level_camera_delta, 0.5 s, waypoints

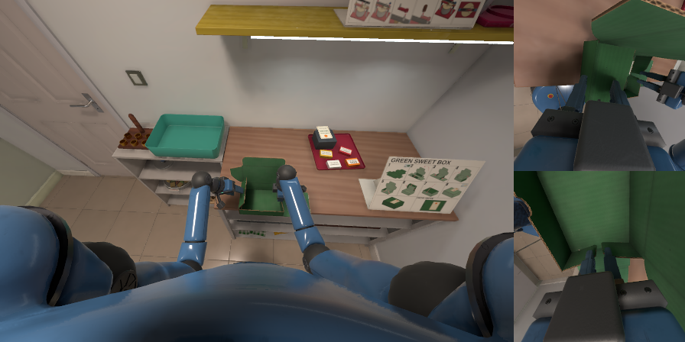R 121 804 374, 1 100 1, 6 -1 100, 20. L -99 755 381, 50 84 22, 86 -50 -5, 45. Base. Camera 1735, 0 83 55, 100 0 0

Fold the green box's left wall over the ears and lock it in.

R502507499499501500501 L514522501499501498499 B500500500
